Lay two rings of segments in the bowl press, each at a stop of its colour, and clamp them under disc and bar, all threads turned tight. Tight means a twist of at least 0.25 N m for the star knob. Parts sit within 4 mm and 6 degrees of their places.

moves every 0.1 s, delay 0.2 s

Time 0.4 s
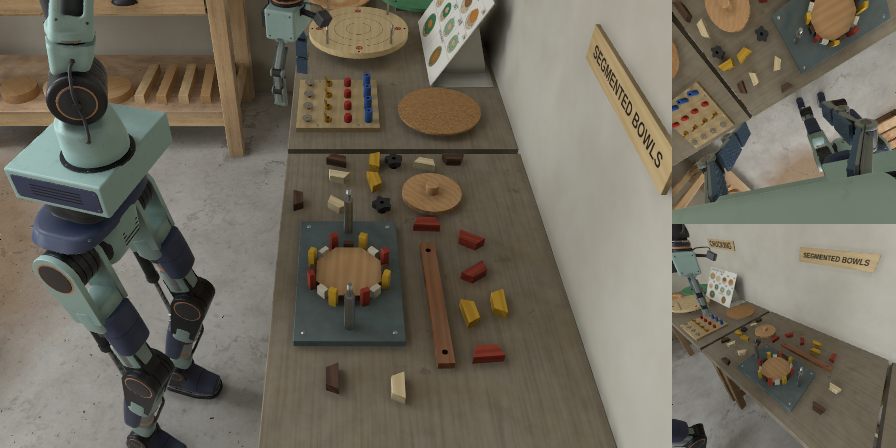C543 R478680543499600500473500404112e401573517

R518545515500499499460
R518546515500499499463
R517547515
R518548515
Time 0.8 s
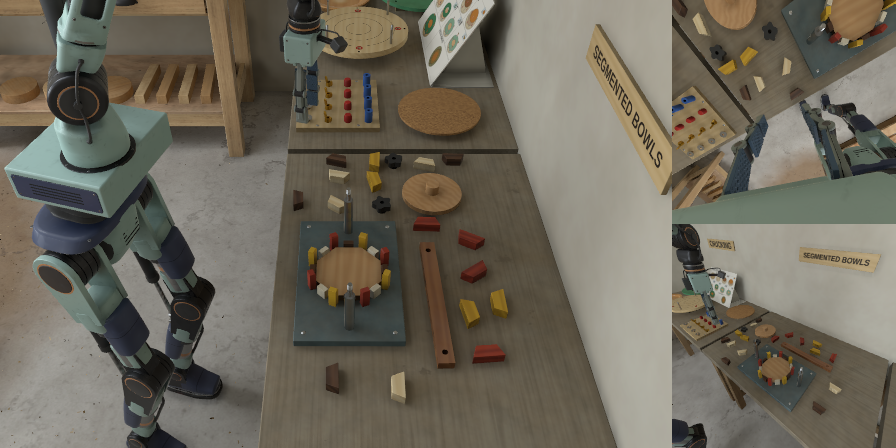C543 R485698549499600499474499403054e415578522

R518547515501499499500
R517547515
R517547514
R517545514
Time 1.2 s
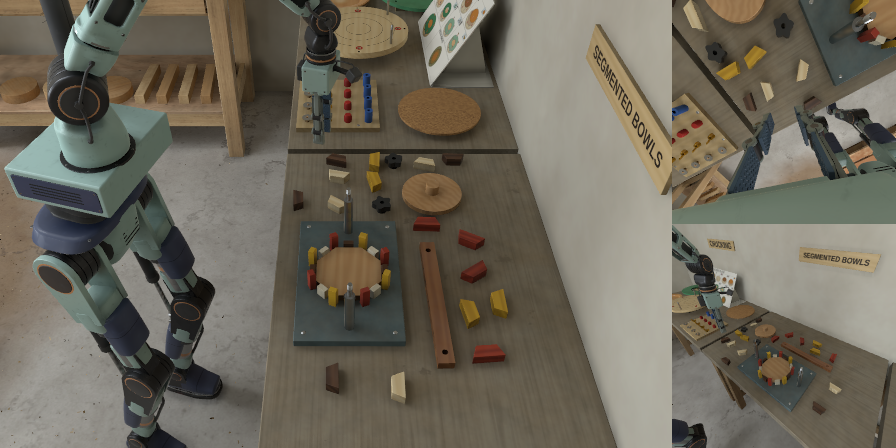C543 R492719556499600499475499403039e431589529

R516543513
R512535510
R506527505
R502516501
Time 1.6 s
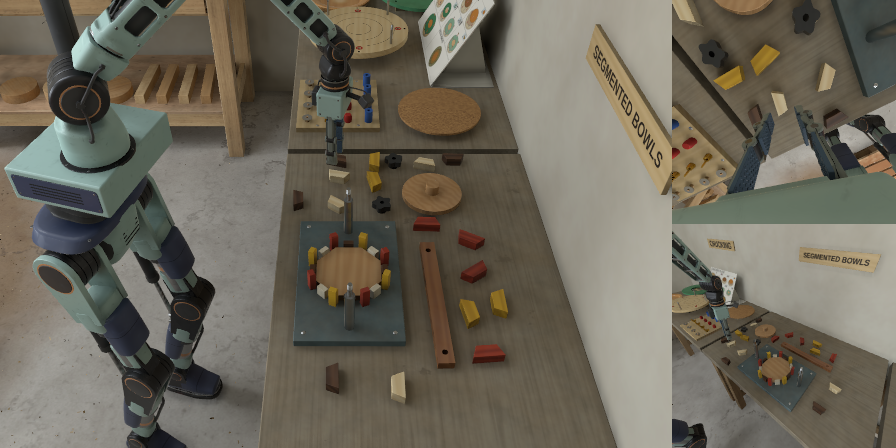C543 R499738562499600499475499403039e444602535

R500508500501499499500
R500503500
R500501500500500499500
hold
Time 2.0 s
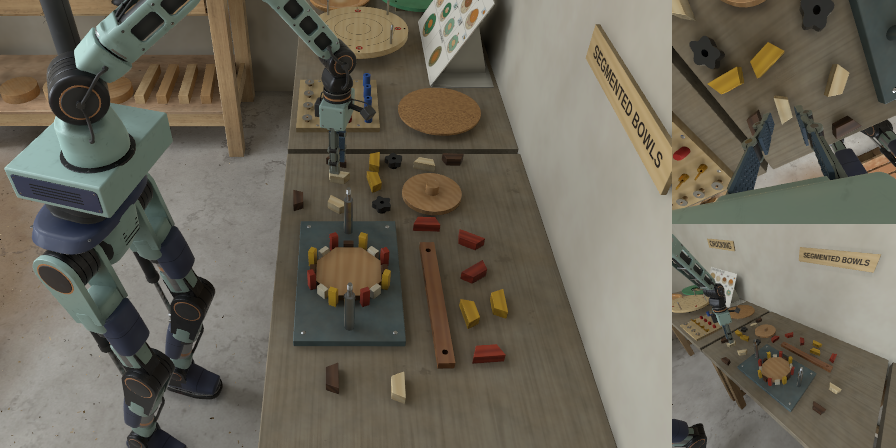C543 R500744563500600500476500403039e448608537

R500500500
hold
hold
R501506500
R502513499
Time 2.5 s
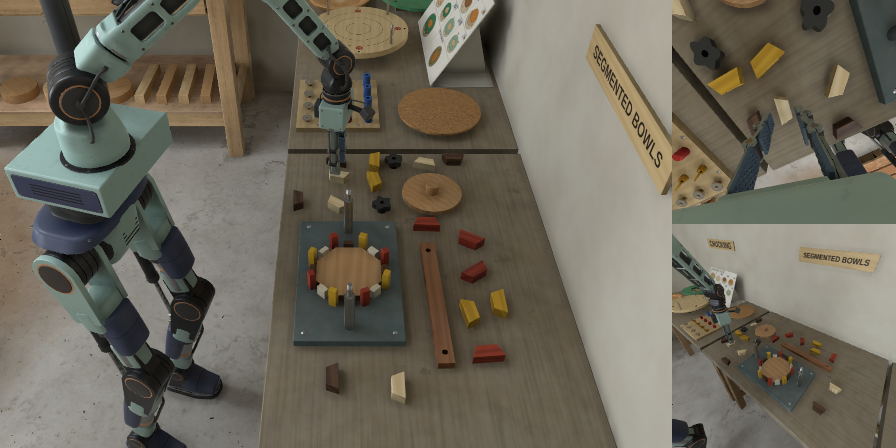C543 R500745563500600500476500403039e448608538

R502517499
R501517500
R500512500
R500507500
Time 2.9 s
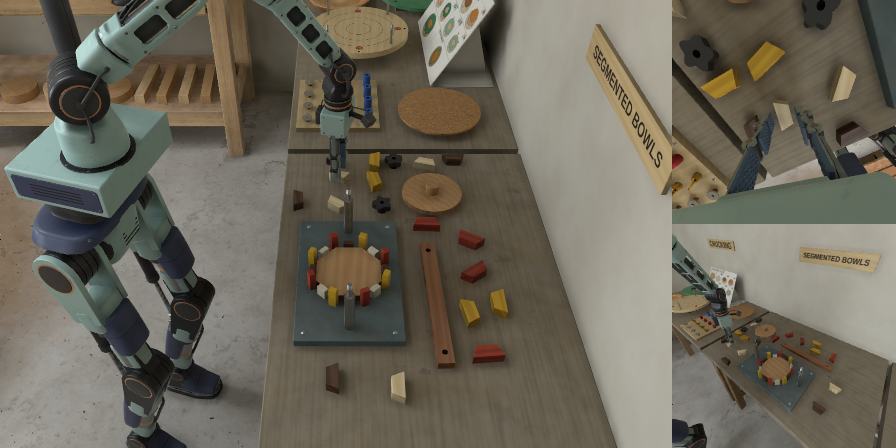C543 R500750562500600500476500403039e450611538

hold
hold
R500500500500500500473
hold
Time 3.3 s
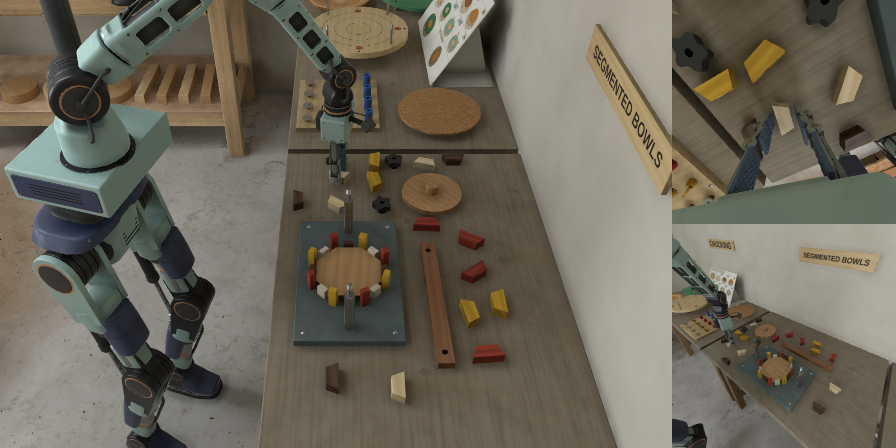C543 R500753562500600500476500403039e451613539

hold
hold
hold
hold
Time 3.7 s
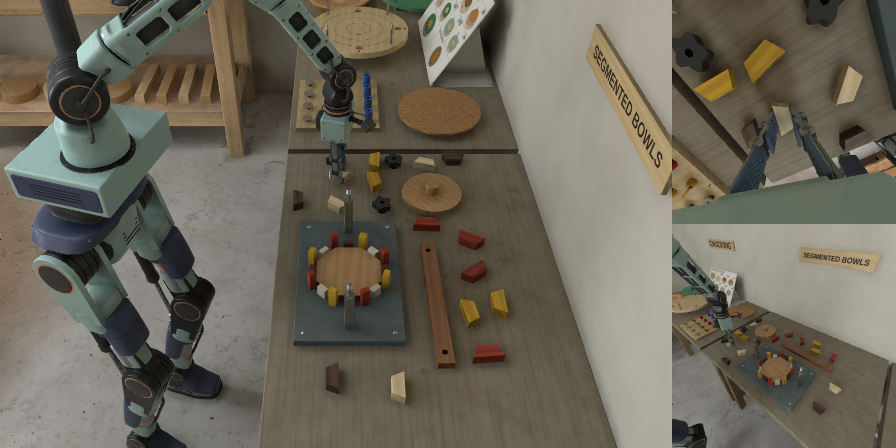C543 R501753562500600500476500403023e451613539

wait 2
R499493500
R499484499
R497474494500497500500
R494469487500494500500
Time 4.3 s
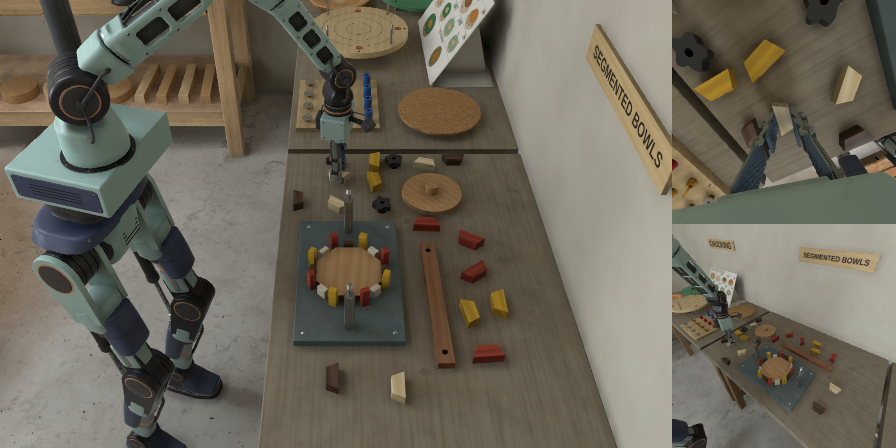C543 R500752562500600500476500403023e451613539

R490472477500489501500
R489477469500485501500
R489483463500484501500
R490485459499482500500
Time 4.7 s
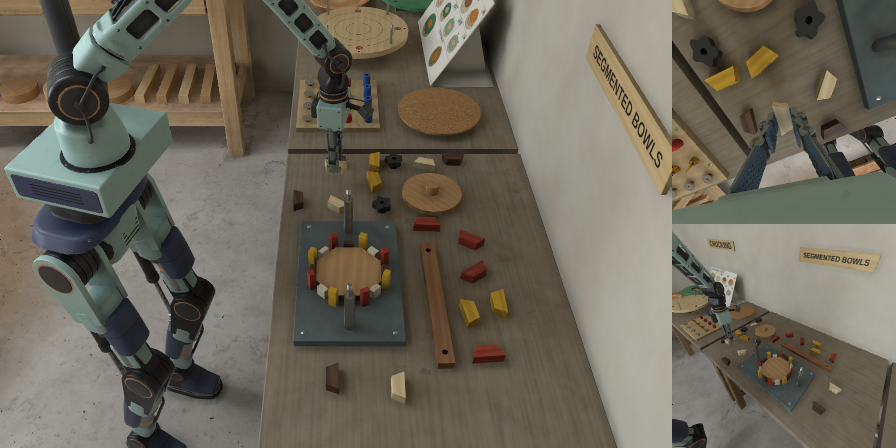C543 R498740557501600500485500401023e445603533

R492488457499481500500
R493490457499482501500
R495492456500483501500
R496492455500482500500
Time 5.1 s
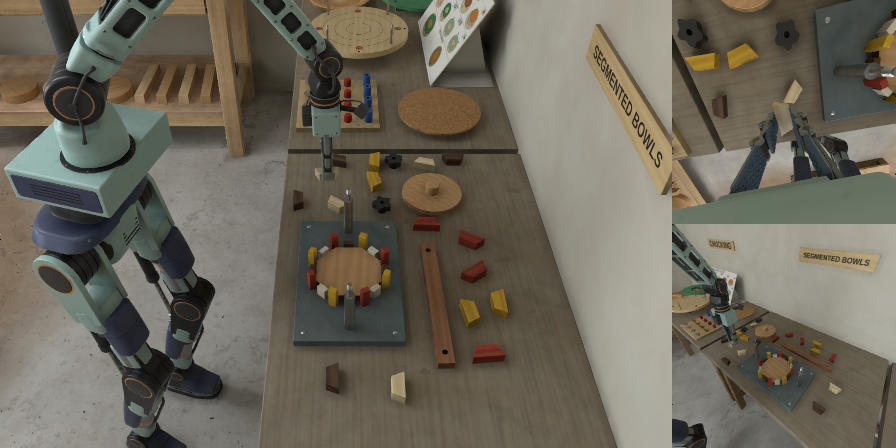C543 R494733540501600500512500401023e441595520

R497494454499482500500
R499495454499481500500
R500496454499482501500
R502497454499482500500
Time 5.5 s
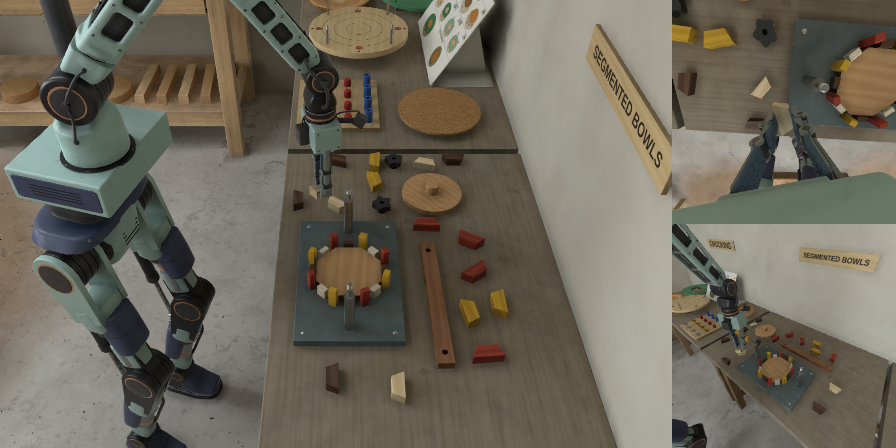C543 R492730518500600500540500409023e437591504

R504499457500483500500
R506501458500484500500
R508505463499487500500
R508510469499491500500
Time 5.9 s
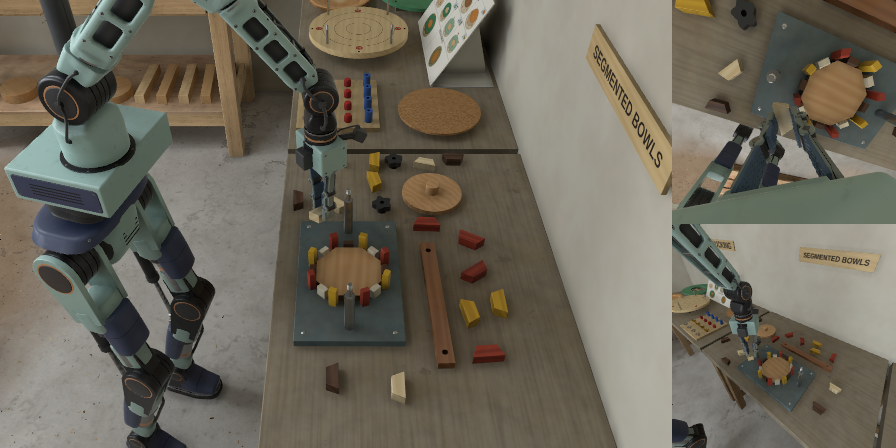C543 R494729499500600500563501422023e436593491

R506514482
R503515492
R501510499499499499500
R500505501
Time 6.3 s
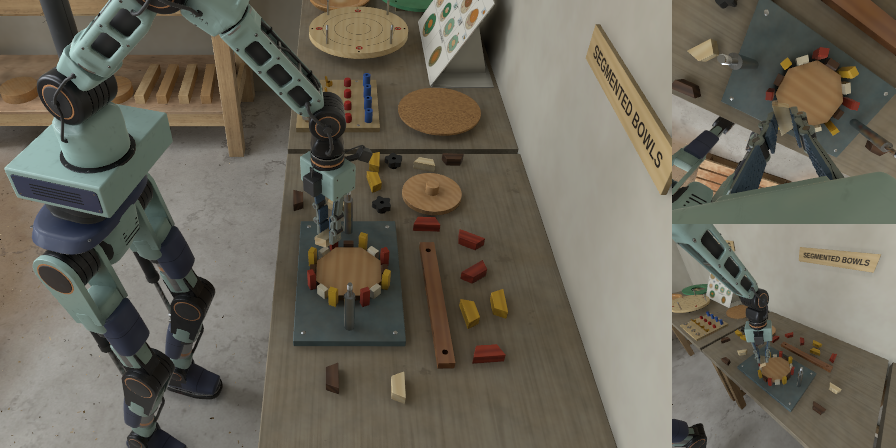C543 R497733488499600500571501430023e438597486

R499503500500500500500
R500502500
hold
hold
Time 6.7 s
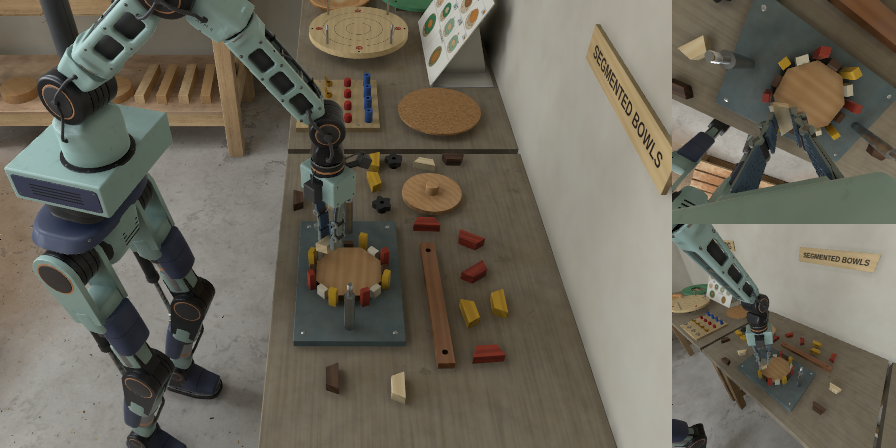C543 R497736488500600500572500431023e440598486

hold
R501504502
R501509503
R501512502
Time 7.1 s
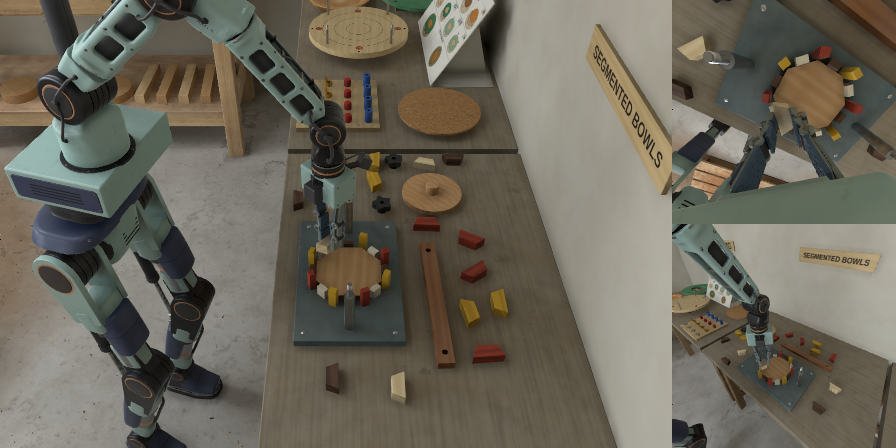C543 R497736488500600500572500430023e440598486

R500512501
R499512501
R499511501
R500508500
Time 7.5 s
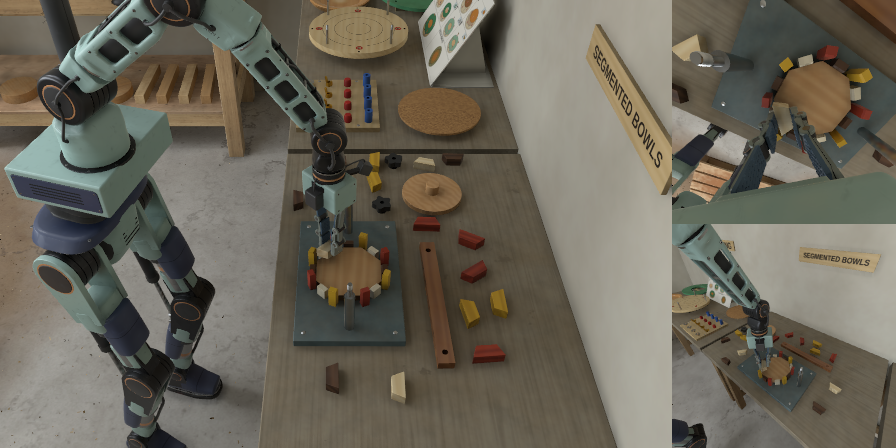C543 R497741489500600500572500430023e443601486

R500505500
hold
R500501500
hold
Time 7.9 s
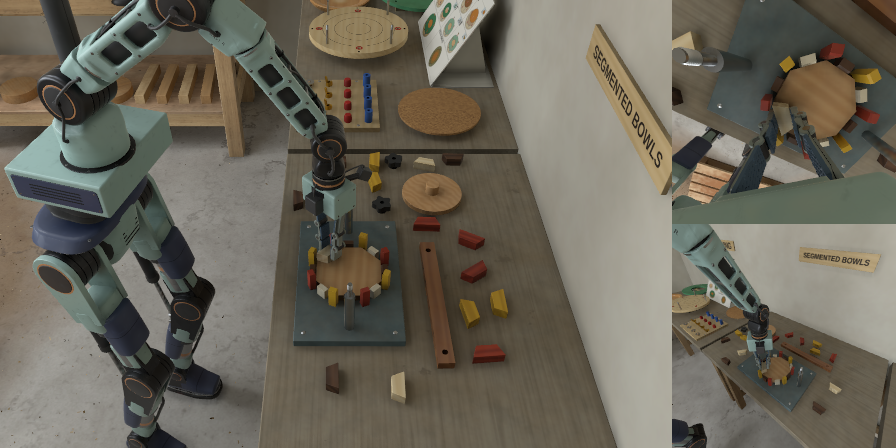C543 R497744489500600500572500430023e445603486

hold
R500501500
R500502500
hold
hold
R500502500500500500516
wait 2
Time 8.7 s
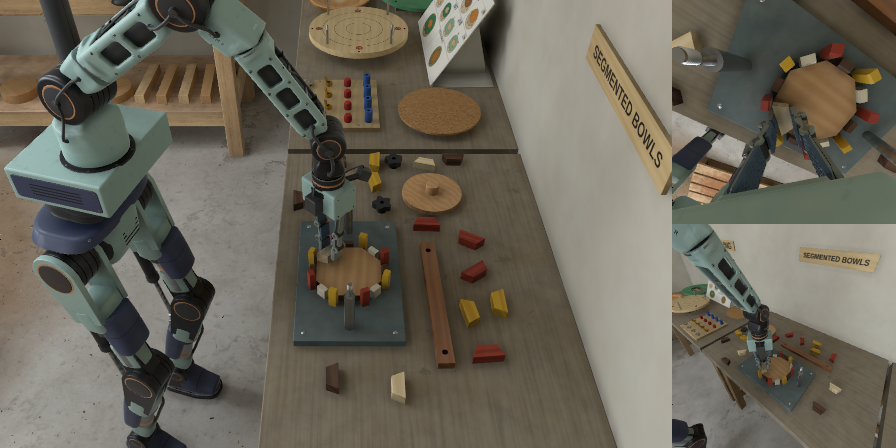C543 R497744489500600500572500430023e445603486

hold
hold
hold
hold
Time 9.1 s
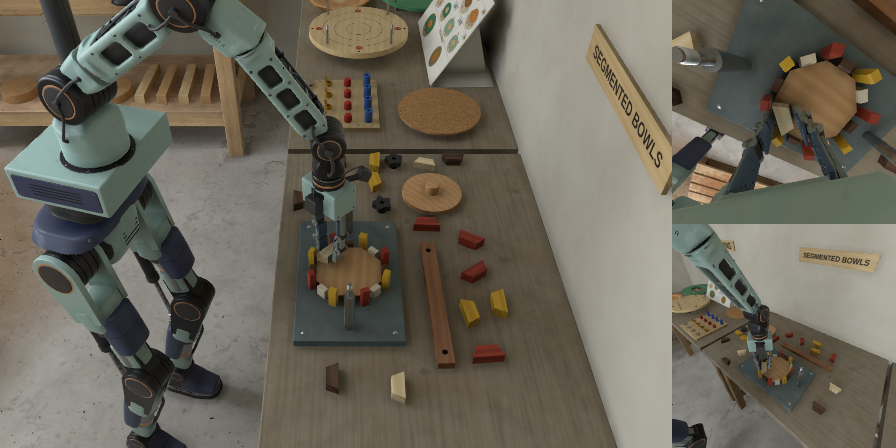C543 R497744489500600500572500430039e445603486

hold
R500492500
R499482501
R498473506500501500500
R495471515500504500500
R494475530500509500500
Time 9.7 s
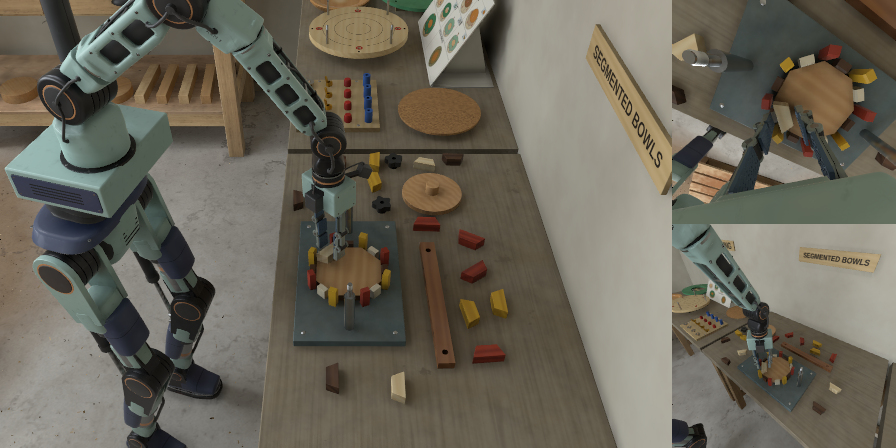C543 R497741489500600500572500430039e443601486

R492480544500515501500
R493486552500518501500
R495491553501519500500
R497494554501519500500
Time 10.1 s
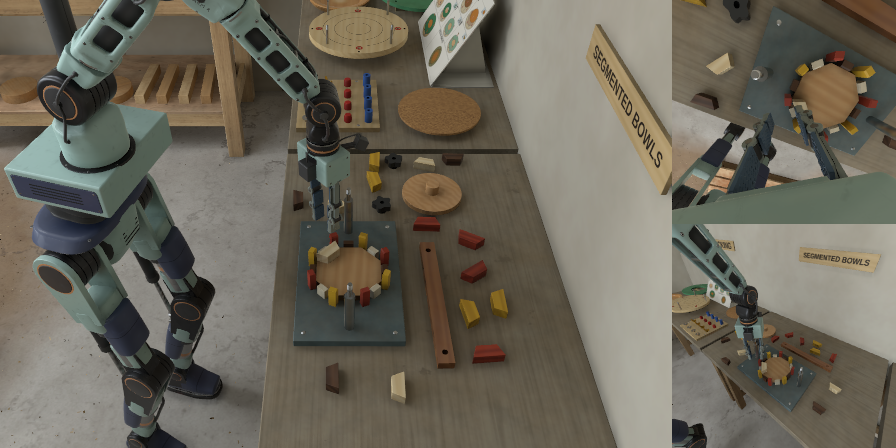C543 R494730501500600500562500421039e437593495

R498496556501519500500
R500498556500519500500
R502499556500519501500
R504501556501519501500
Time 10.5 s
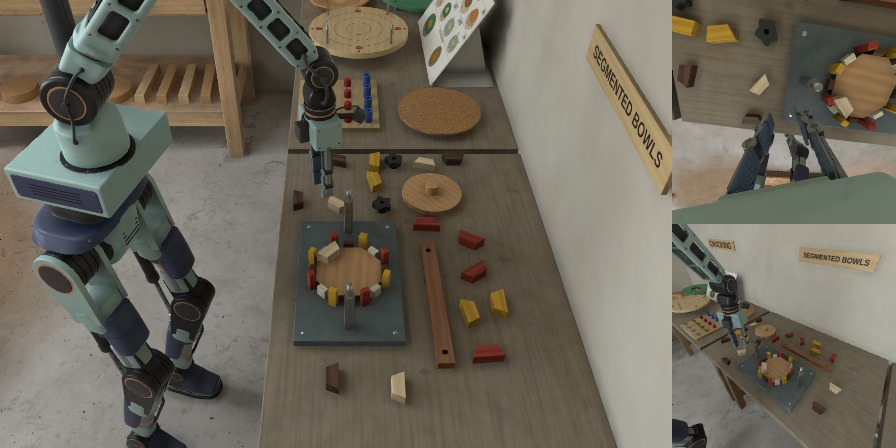C543 R492727524500600500537500407039e436590509

R505503555501519500500
R506504555501520500500
R508506554501520499500
R510510552500519500500
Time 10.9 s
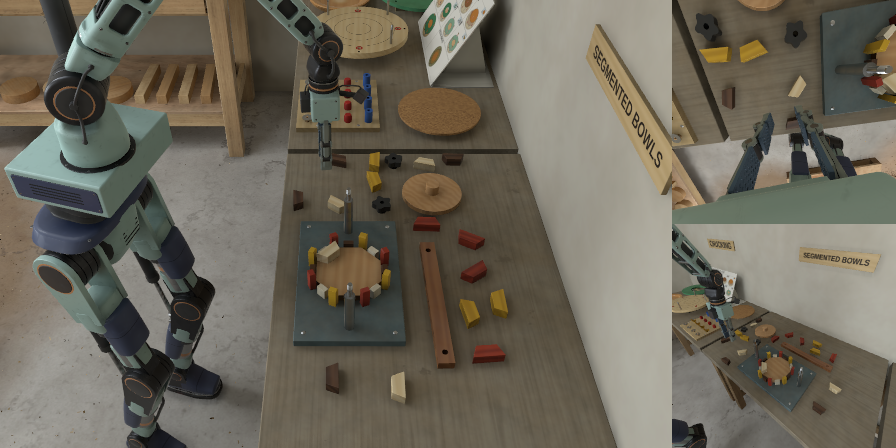C543 R493727548500600500509500400039e438593524

R511514550500518500500
R511520543501515500500
R511525532501511499500
R508526517
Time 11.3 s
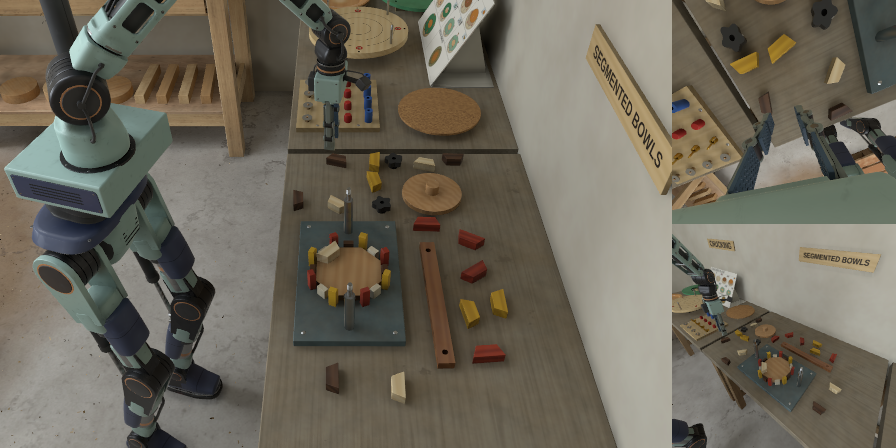C543 R497731571499600499480499402039e441601539

R503523506501502499500
R501515500
R500508500
R500503500
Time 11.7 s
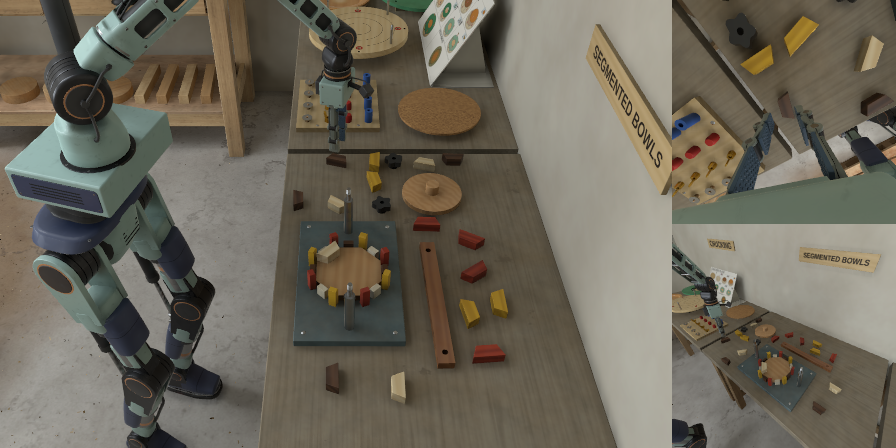C543 R500742580500600500470499405039e446611547

hold
hold
hold
hold
R500506498500499500500
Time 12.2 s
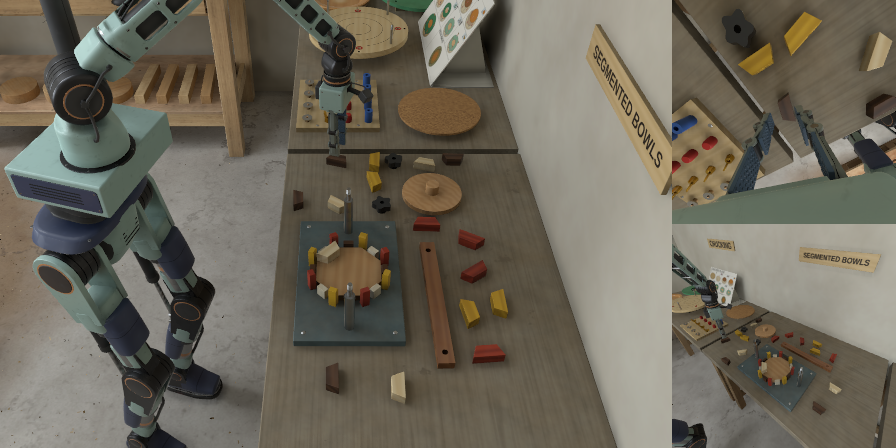C543 R500744580500600500470500405039e446612547

R500513497
R499517498
R500517499
R500512499
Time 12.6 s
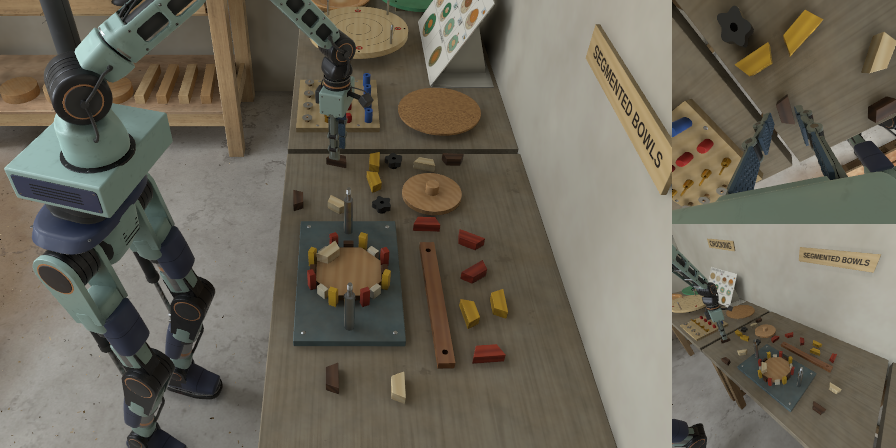C543 R500748580500600500471500404039e447614547

R500506499
R500503500
hold
hold
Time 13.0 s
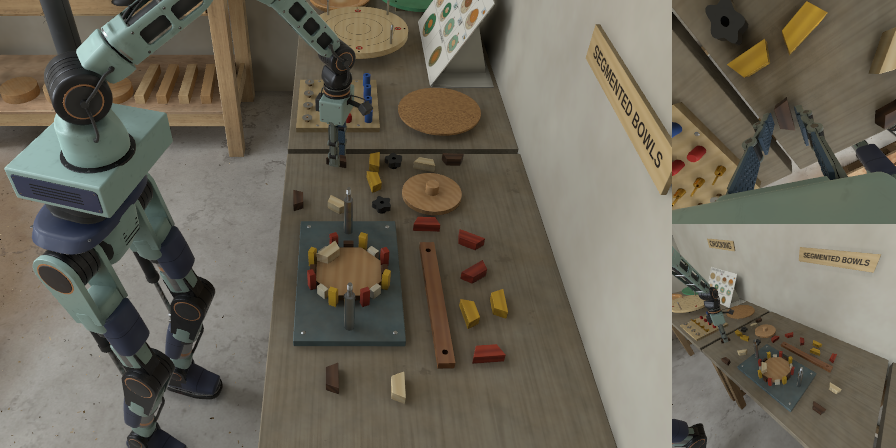C543 R500752579500600500471500404039e449617548

R500499500500500500473
hold
R500500500
hold
